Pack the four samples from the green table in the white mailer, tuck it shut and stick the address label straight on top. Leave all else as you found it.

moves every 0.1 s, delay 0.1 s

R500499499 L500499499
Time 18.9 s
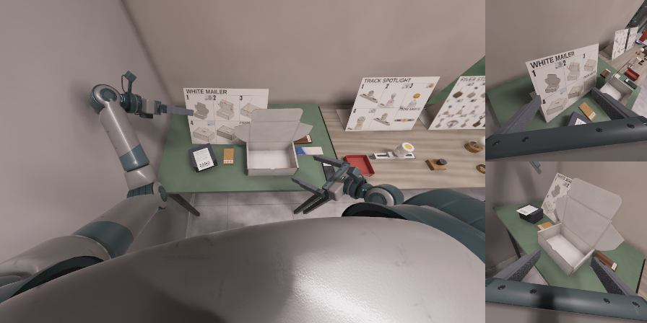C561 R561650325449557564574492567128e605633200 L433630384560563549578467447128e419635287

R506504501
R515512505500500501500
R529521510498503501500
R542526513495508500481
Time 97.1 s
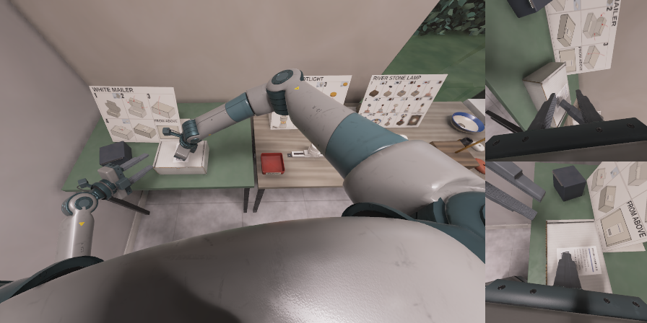C561 R419674350448585510519500598000e531579348 L395657337533544583499412547051e390640198

Re498504498
R501503499
hold
hold
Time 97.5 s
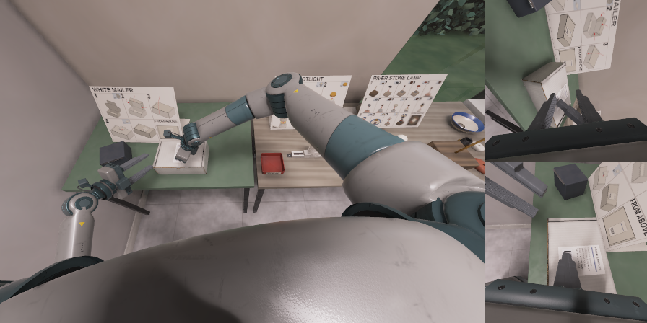C561 R419676350448585511519499598000e530580347 L395657337533544584499412547051e390640198

R502492499
R504480499500500500511
R510465498e512475510
R519457495500500500532e521468513
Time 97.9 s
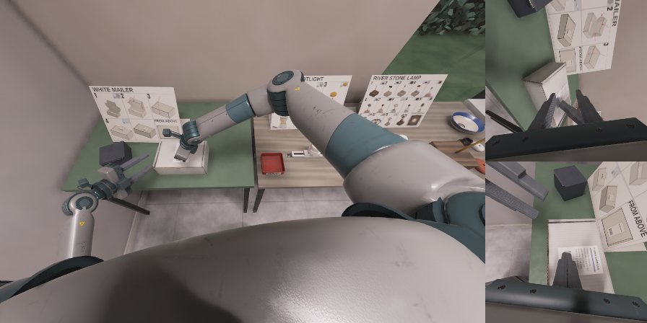C561 R420672350448585511519499598011e532579348 L395657337533544583499412547051e390640198

R532459493e530471513
R542465491500500500518e540475512
R547471491
R545475491499500500510
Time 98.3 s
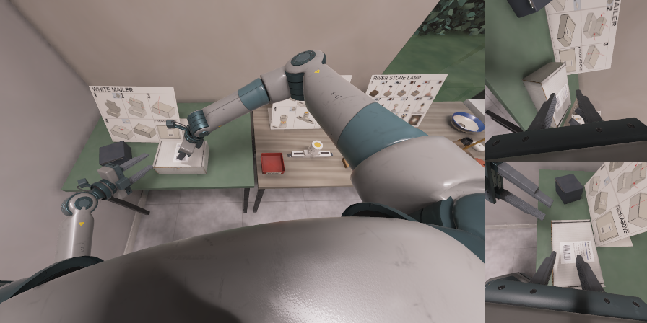C561 R431658348448585511519499598050e542569352 L395657337533544583499412547051e390640198

R538481492
R529486493
R518492495
hold
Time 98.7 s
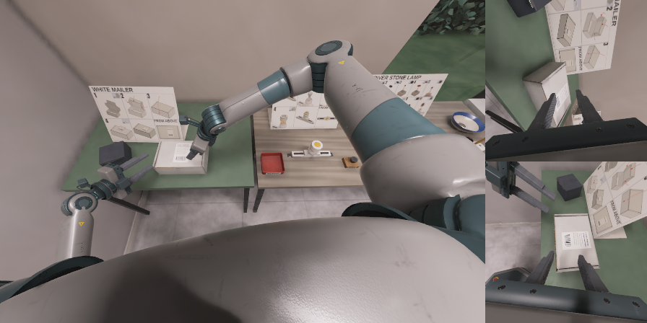C561 R443652345448585511519500598060e555564354 L395657337533544583499412547051e389640198

hold
hold
hold
hold
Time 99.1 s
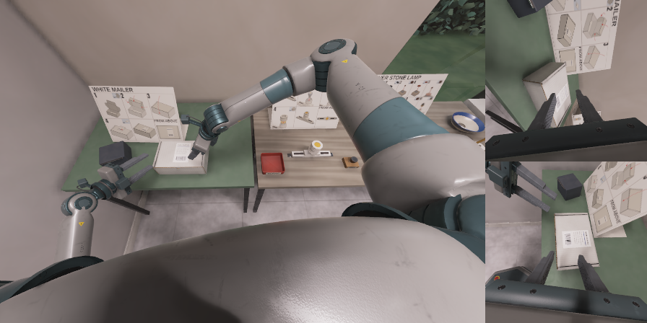C561 R445651345448585510519500598060e557563354 L395657337533544583499412547051e390640198

hold
hold
hold
hold
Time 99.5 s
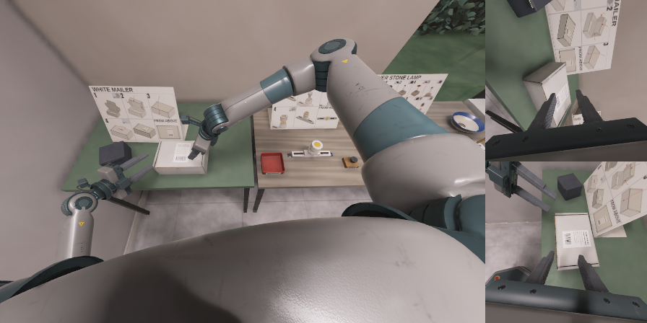C561 R444651345448585510519500598060e557563354 L395657337533544583499412547051e390640198

done
